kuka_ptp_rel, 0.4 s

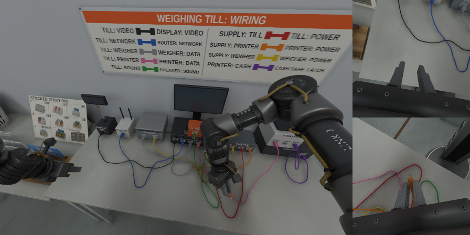R joints 93 13 -124 112 -73 17 148, 342 -207 93, -40 -30 -87, -60 80 0, 11. L joints 100 82 -118 133 -54 -26 -58, 411 428 149, 42 -7 -90, -17 -99 0, 30. Torso joints 787. Base. Head 0 42. Camera 134 0 689, 74 0 -67, 0 -100 0

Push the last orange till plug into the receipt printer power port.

R: PTP_REL {A1 5.84, A2 1.18, A3 -4.94, A4 7.37, A5 -0.26, A6 -4.23, A7 -12.13}
R: GRIP(0.0)
L: PTP_REL {A1 -0.21, A2 -0.17, A3 -0.12, A4 -0.13, A5 0.28, A6 -0.16, A7 -0.09}
SET_torso({t1 1.3})
